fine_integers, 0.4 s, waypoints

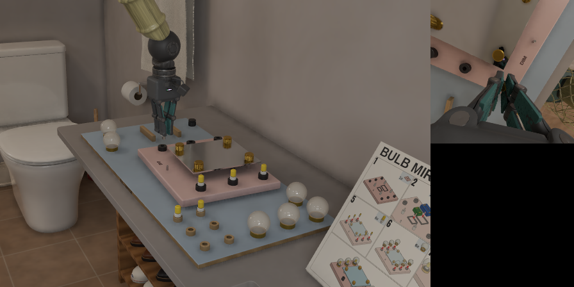R 699 -200 115, -1 0 -100, -100 9 1, 7. Camera -125 -1363 652, 61 70 -38, 76 -65 4
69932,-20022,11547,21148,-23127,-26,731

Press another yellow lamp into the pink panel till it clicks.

71115,-17702,9474,22159,-22254,-7,0
